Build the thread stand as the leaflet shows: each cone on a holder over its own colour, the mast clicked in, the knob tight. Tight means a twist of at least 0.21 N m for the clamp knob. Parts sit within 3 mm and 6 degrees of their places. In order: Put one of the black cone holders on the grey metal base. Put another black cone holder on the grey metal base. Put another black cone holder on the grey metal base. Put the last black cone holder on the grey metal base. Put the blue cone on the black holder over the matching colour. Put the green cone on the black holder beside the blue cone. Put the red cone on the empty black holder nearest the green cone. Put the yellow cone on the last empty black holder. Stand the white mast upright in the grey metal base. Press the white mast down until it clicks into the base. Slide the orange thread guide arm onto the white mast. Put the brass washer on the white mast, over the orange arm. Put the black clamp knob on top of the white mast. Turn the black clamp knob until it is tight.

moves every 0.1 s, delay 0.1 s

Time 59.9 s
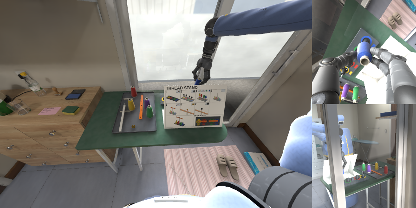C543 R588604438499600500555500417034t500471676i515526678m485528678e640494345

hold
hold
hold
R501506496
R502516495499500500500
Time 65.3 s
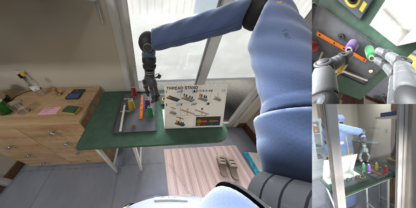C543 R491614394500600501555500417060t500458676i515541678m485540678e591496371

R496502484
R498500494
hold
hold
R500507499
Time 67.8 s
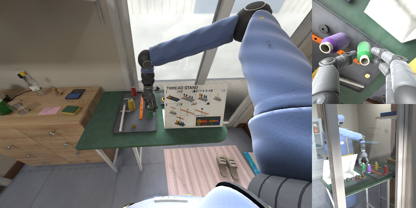C543 R489631388500600500555500417036t500470677i515528678m485528678e589506376

Rt500505499i500498499m500496499
Rt500511497i500495498m500492498
R499497499t500510498i500496499
R500487500t500509497i500495498
R500475504t500509497i500494498m500492498
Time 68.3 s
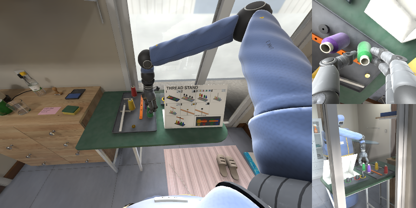C543 R489629388500600500555500417034t500471676i515527678m485528678e590505375

R501464514i500493498
R502458526t500510497m500491497e503479491
R503460536t500511497i500491498m500490497e500480492
R504463542t500513496m500489497e494474491
R504466544i500490498m500489497e489469489
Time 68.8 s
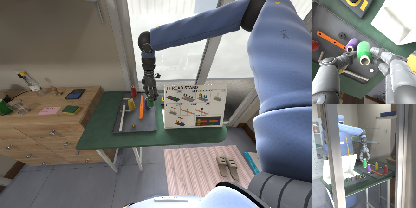C543 R491610404500600500555500417033t500472676i515527678m485527678e590493371

R505466544e487475491
R508471546e489488496
R513479548e491496500
R520489549e493502503
R525496548e495505504
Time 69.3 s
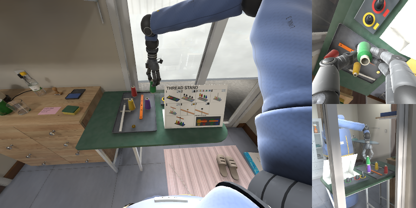C543 R497597429500600499555499417033t500472676i515527678m485527678e585486368

R532501543
R538502537
R545503528
R550503519
R553503509e530504493
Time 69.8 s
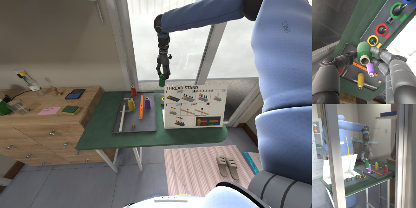C543 R519599448500600499555500417033t500472676i515527678m485527678e591489368

R554502500
R554501493
R555501489e545510487
R553502485
R552503481
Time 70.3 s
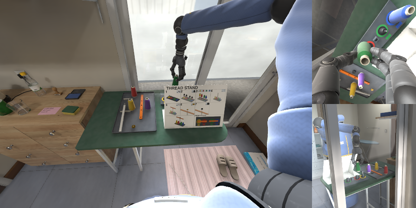C543 R548601445500600500555501417033t500472676i515527678m485527678e614491360

R550502477
R547502477
R533508482
R519513490e514508494
R507509496
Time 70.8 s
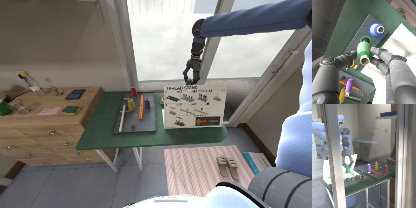C543 R569606437500600500555501417033t500472676i515527678m485527678e632495351

R501502498
hold
hold
hold
hold
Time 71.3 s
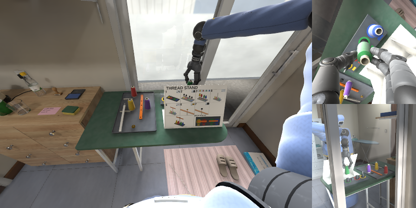C543 R570607436500600500555500417033t500472676i515527678m485527678e633494351

R499506500500500499500
R500515500
R500522499499500499500
R500525499
R499526499
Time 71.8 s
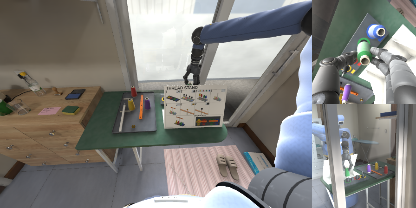C543 R570616437501600499555498417033t500472676i515527678m485527678e632499354

R499525499501500500500e500514506
R500520498e500511505
R500512498e500508504
R499505498
hold
